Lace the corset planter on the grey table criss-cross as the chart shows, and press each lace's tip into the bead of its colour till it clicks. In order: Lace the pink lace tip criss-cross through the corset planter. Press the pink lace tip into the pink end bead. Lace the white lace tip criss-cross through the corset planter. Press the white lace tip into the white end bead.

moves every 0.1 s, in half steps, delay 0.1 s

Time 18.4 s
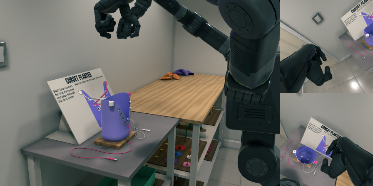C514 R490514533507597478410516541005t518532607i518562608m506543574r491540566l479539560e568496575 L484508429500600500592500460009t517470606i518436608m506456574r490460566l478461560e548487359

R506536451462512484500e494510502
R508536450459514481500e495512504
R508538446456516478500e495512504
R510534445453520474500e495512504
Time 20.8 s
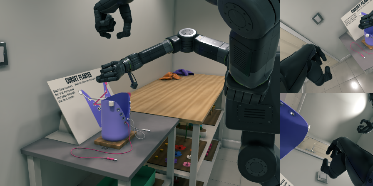C514 R455553509407527476522490403005t518532607i518562608m506543574r491540566l479539560e560515578 L483508429500600500592500460009t517470606i518436608m506456574r490460566l478461560e548487359

R443484506496556478500
R452478509498554482500
R462476512496554482500
R472476510496554482500e477494466
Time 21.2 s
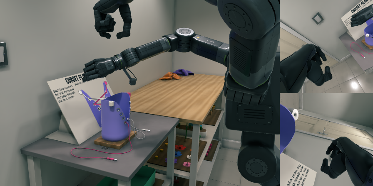C514 R444552512411544511481487403005t518532607i518562608m506543574r491540566l479539560e555514572 L483508429500600500592500460009t517470606i518436608m506456574r490460566l478461560e548487359

R483478510494552483500e476492464
R491476510495552485500e478492463
R501482510494552483500e480502467
R511486513494550483500e480502467
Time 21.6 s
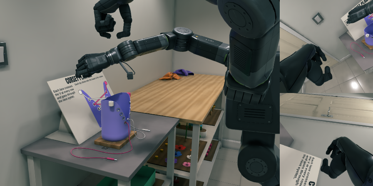C514 R441550516427556540446487417005t518532607i518562608m506543574r491540566l479539560e551513565 L483508429500600500592500460009t517470606i518436608m506456574r490460566l478461560e548487359

R520488520493548479500e482496468
R530494536492548473500e487496475
R540504554493546462500e490504484
R551516565491536452500e494510496
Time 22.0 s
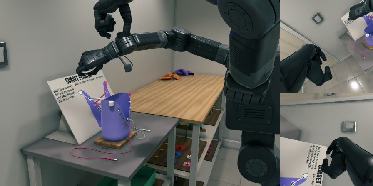C514 R446549522455569557419496441005t518532607i518562608m506543574r491540566l479539560e547513559 L484508429500600500592500460009t517470606i518436608m506456574r490460566l478461560e548487359

R557520565489524445500e501506504
R558520556484510444500e503508508
R557512539480500450500
R557512529477494453500
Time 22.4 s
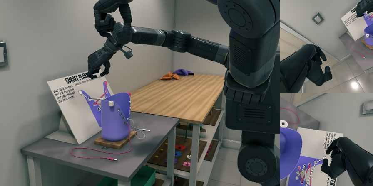C514 R458554533491584554415522452005t518532607i518562608m506543574r491540566l479539560e547515560 L483508429500600500592500460009t517470606i518436608m506456574r490460566l478461560e548487359

R556502520474488456500
R553498513471484461500
R550492508471482468500e506506511
R546486505471480472500e505504509
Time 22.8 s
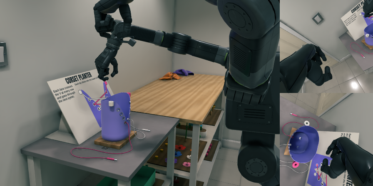C514 R470556536513592538429535439005t518532607i518562608m506543574r491540566l479539560e548518563 L483508429500600500592500460009t517470606i518436608m506456574r490460566l478461560e548487359

R542482504470480477500e505500507
R537484502472480480500
R533480503474482486500 L503496501
R530486502476484487500
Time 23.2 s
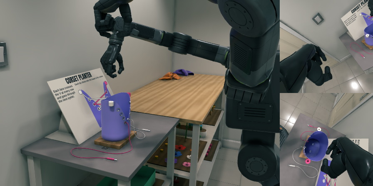C514 R478552536524595522444532423005t518532607i518562608m506543574r491540566l479539560e549518565 L484508429500600500592500460009t517470606i518436608m506456574r490460566l478461560e548487359

R527482503480484490500
R522484501483486493500
R518486502485488495500e501498502
R515488501488492496500e501496502
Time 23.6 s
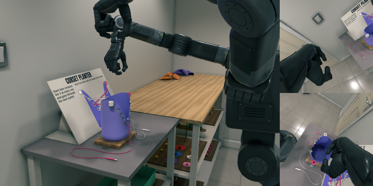C514 R483550536527595511455523414005t518532607i518562608m506543574r491540566l479539560e550520567 L483508429500600500592500460009t517470606i518436608m506456574r490460566l478461560e548487359

R511490502491494499500e499498503
hold
R505498502497500499500
hold
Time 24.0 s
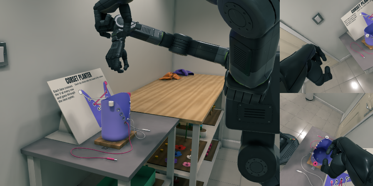C514 R484548536528596507458519411005t518532607i518562608m506543574r491540566l479539560e550520567 L483508429500600500592500460009t517470606i518436608m506456574r490460566l478461560e548487359

R503498501500500500500
hold
hold
L504498499
L500506494498502501500
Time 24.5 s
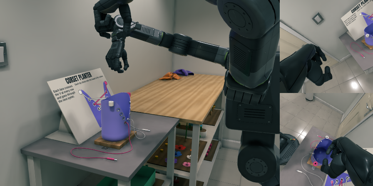C514 R484548536529596507458519411005t518532607i518562608m506543574r491540566l479539560e550520567 L483508429500600500592500460009t517470606i518436608m506456574r490460566l478461560e548487359

L495518485494508500500
L491532474490512501500e498520488
L485548465485518501500e500528481
L485564457483524500500e498536477
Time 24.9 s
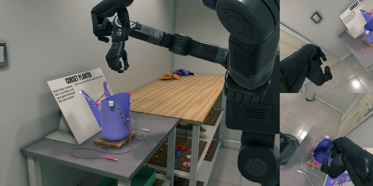C514 R484548536528596507458519411005t518532607i518562608m506543574r491540566l479539560e550520567 L482511426500600497590498456009t517470606i518436608m506456574r490460566l478461560e547490357

L483578453480530499500e494546472
L483594451478536499500e492556471
L483608457479544501500e487568471
L481618464484546502500e483584470
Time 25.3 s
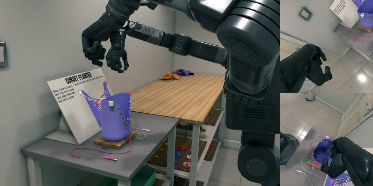C514 R484548536528596507458519411005t518532607i518562608m506543574r491540566l479539560e550520567 L478528416499599484579491439009t517470606i518436608m506456574r490460566l478461560e546499352

L477626478490546501500e476596475
L474634499496544501500e466608482
L473638525501542504500e457616494
L478640550503544508500e453618504
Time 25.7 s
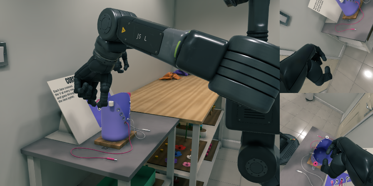C514 R484548536529596507458519411005t518532607i518562608m506543574r491540566l479539560e550520567 L472554411491597478555486418009t517470606i518436608m506456574r490460566l478461560e541518347

L486634575503548509500e450618520
L495626599504552511500e448612531
L504610618507552513500e447598542
L513596627507550513500e447588553
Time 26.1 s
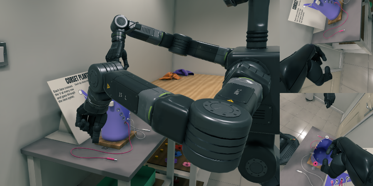C514 R484548536528596507458519411005t518532607i518562608m506543574r491540566l479539560e550520567 L468582425480597485526490404009t517470606i518436608m506456574r490460566l478461560e531543350

L520576627509544514500e451576558
L526562627509540514500e454566561
L529546621509536514500e458554560
L531532610508534512500e463544558
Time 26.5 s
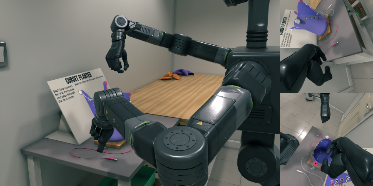C514 R484548536529596507458519411005t518532607i518562608m506543574r491540566l479539560e550520567 L471599451469595498494496400009t517470606i518436608m506456574r490460566l478461560e520559362

L532526595507530513500e470536553
L529518577506524511500e478526544
L525510559505518509500e482518534
L516504539504512505500e487512524
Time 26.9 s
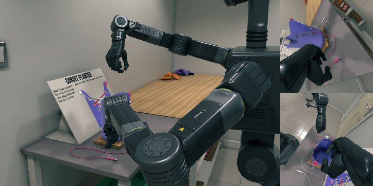C514 R484548536528596507458519411005t518532607i518562608m506543574r491540566l479539560e550520567 L476605472462592510473499404009t517470606i518436608m506456574r490460566l478461560e514567373

L509502520e494506513
hold
hold
hold
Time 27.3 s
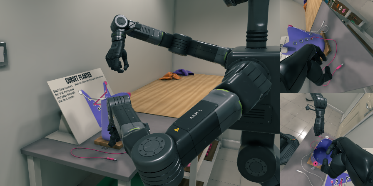C514 R484548536528596507458519411005t518532607i518562608m506543574r491540566l479539560e550520567 L478606477460591514468500405009t517470606i518436608m506456574r490460566l478461560e512568376

L503496501
L503498501501500502500
L503506501502500506500
L504518499505500513500
L506534498506500523500
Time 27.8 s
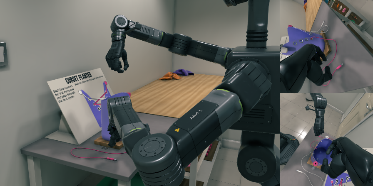C514 R484548536529596507458519411005t518532607i518562608m506543574r491540566l479539560e550520567 L478607477459590514468500405009t517470606i518436608m506456574r490460566l478461560e512569376

L506546498509500531500
L506550500511500532500
L506546500511500530500
L506538500509500524500
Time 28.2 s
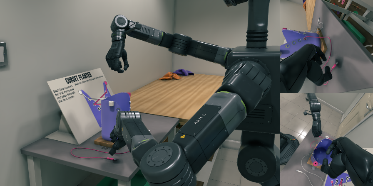C514 R484548536529596507458519411005t518532607i518562608m506543574r491540566l479539560e550520567 L478615477443580519468500405009t517470606i518436608m506456574r490460566l478461560e518573372

L504530501506500517500
L502520499503500509500
L500512500
L501504502501500502500
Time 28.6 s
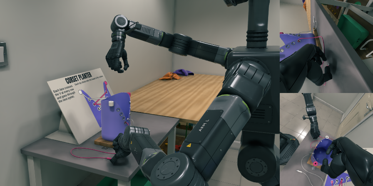C514 R484548536529596507458519411005t518532607i518562608m506543574r491540566l479539560e550520567 L478622477434571523468500405009t517470606i518436608m506456574r490460566l478461560e523577370

hold
hold
Lt500498500i500502500
Lt500495500i500505500
hold
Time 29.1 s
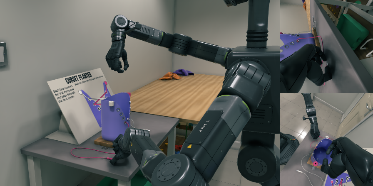C514 R484548536529596507458519411005t518532607i518562608m506543574r491540566l479539560e550520567 L478622477433571523468500405008t517470606i518437608m506456574r490460566l478461560e523578371

Li501505500
L502500499t500498500i500505500
Li500505500
L502500499t501498500i501505500
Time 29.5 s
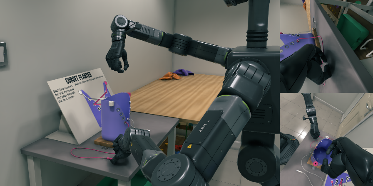C514 R484548536529596507458519411005t518532607i518562608m506543574r491540566l479539560e550520567 L478622477433571523468500405000t517465606i518442608m506456574r490460566l478461560e523578371

Lt501498500i501505500
Lt500497500
Lt500501499i500501499
Lt500499498i500502498m500500499r500500498l501500499
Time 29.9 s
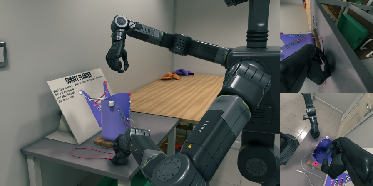C514 R484548536528596507458519411005t518532607i518562608m506543574r491540566l479539560e550520567 L478622477433571523468500405000t518463607i519447608m506456574r490460566l478461560e523578371

Lt500498498i500503498m500500497r500500497l501500497
Lt501496498i501505498
Lm500500497r500500497l501500497
Lt501495498i501505498m500500497r500500497
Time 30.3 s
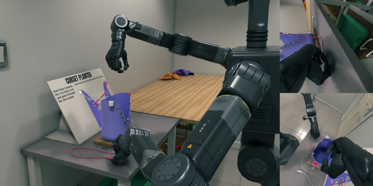C514 R484548536529596507458519411005t518532607i518562608m506543574r491540566l479539560e550520567 L478622477433571523468500405000t517463606i519448607m506456572r490460564l479461557e523578371

Lm500500497r500500497l501500498
Lm500500497r500500497l500500498
Lm500500497l500500498
R503502497 L502496499m500500497r500499497l500499498
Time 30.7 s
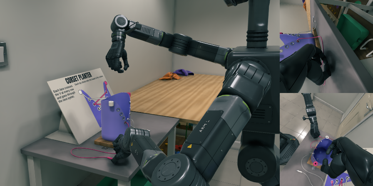C514 R484548536528596507458519411005t518532607i518562608m506543574r491540566l479539560e550520567 L478622477433571523468500405000t518463606i519448608m507456567r490460560l479461554e523578370

R502508487 L504484499502500499500
R503520473 L507466502506502498500m500500497r500499498l500499498
R503538456 L512442510509504497500t500497499i500503499m500499498r500499499l500499499
R503560450 L521430524513504495500i500502499m500500501r500498500l500499500
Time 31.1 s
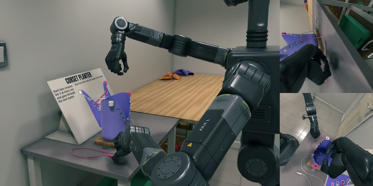C514 R484551532529596507458519411005t518532607i518562608m506543574r491540566l479539560e550521567 L478618477434571525467503406000t518463606i519448608m507456564r490459557l479460552e523576370

R501580451 L535428545519504493500r500499501l500500502
R501594461e494546502 L544432563523504492500m500501503r500500502
R501602474e499552504 L550438574523506492500
R502600489498500501500e503550508 L549444578521506493500
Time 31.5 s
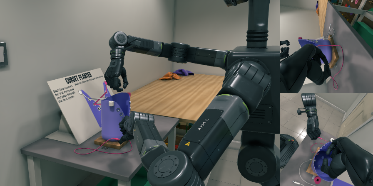C514 R484569522529595508459520411005t518532607i518562608m506543574r491540566l479539560e549530567 L485604487438570536465517408000t517463606i519448608m507456566r490459559l478459553e521576371

R503590497 L548450581521506493500
R504576501 L542458581521504493500
R503560501 L531470576517504494500
R503546501 L520482569513504495500
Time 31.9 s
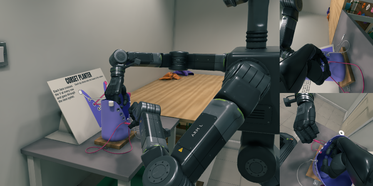C514 R484587522529595507459519411005t518532607i518562608m506543574r491540566l479539560e549539569 L494595504444567548463532413000t517463606i519448608m507456567r490459559l478459554e519586383

R503530501 L512490557509502497500
R503518501 L507496544506502498500
L506498530504502499500
L504498518
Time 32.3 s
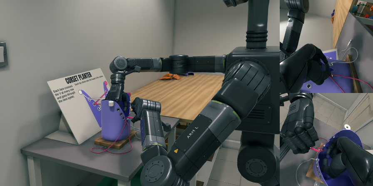C514 R484593522529596507459519411005t518532607i518562608m506543574r491540566l479539560e550544569 L496594515446566553462538415000t517463606i519448608m507456567r490459559l478459554e518591395

L503498508502500499500
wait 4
R502498499
L501498497
hold
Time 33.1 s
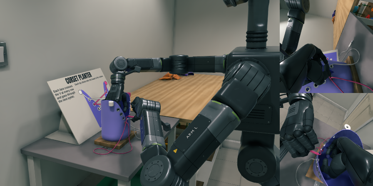C514 R484593522529596507458519411005t518532607i518562608m506543574r491540566l479539560e550544569 L496594517447565554462539416000t517463606i519448608m507456567r490459559l478459554e518592397

hold
hold
L497498503
L491498505499500498500
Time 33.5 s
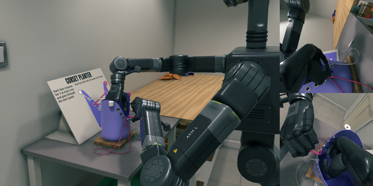C514 R484593522529596507458519411005t518532607i518562608m506543574r491540566l479539560e550544568 L496594516447565554462539416000t517463606i519448608m507456567r490459559l478459554e518592397

L484498510499502496500
R502498499 L479498512
L477498513497502497500
L481498511
